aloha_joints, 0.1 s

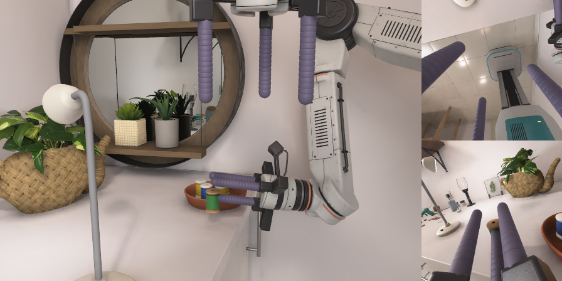R joints 115 23 14 126 -75 117 -93, 622 -145 87, 93 33 15, 22 -85 48, 33. L joints 139 33 66 105 97 104 -151, 508 82 281, 0 0 -100, 0 -100 0, 116. Torso joints 746. Camera 443 550 307, 26 -95 -18, -97 -26 -1
[2.421, 0.569, 1.148, 1.828, 1.690, 1.816, -2.630, 1.00, 2.006, 0.408, 0.249, 2.199, -1.303, 2.036, -1.629, 0.28, 0.746]

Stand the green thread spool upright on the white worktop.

[2.421, 0.569, 1.148, 1.829, 1.691, 1.817, -2.629, 1.00, 2.001, 0.407, 0.249, 2.197, -1.308, 2.038, -1.631, 0.20, 0.746]
